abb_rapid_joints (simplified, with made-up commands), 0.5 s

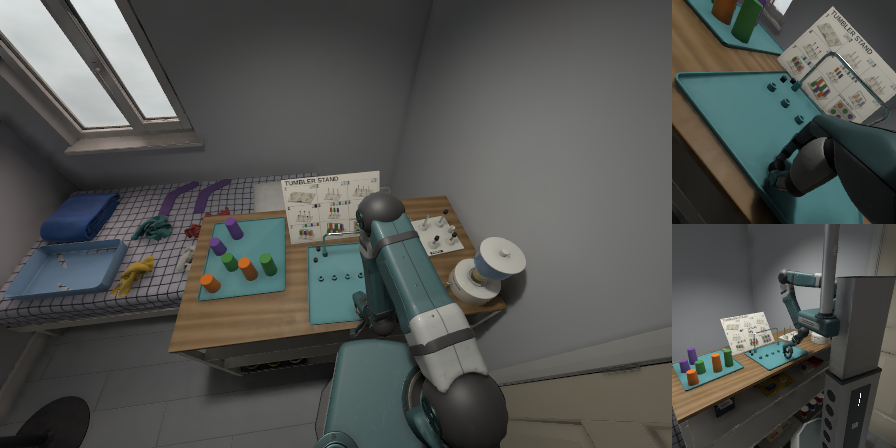R joints -29 73 135 -65 0, 328 164 24, 0 0 -100, 88 47 0, 5, tips 15 32 124, 17 60 125, 7 44 71. Torso joints 815. Base. Camera 13 188 959, 60 12 -79, 20 -98 0
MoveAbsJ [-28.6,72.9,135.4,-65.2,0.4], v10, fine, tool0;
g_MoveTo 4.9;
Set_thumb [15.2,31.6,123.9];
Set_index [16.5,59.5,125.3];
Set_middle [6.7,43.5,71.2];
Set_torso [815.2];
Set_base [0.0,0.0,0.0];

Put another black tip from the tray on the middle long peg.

MoveAbsJ [-16.6,62.7,133.6,-53.1,0.6], v200, fine, tool0;
g_MoveTo 0.0;
Set_thumb [16.1,41.4,121.2];
Set_index [17.6,50.9,122.4];
Set_middle [6.7,43.6,66.2];
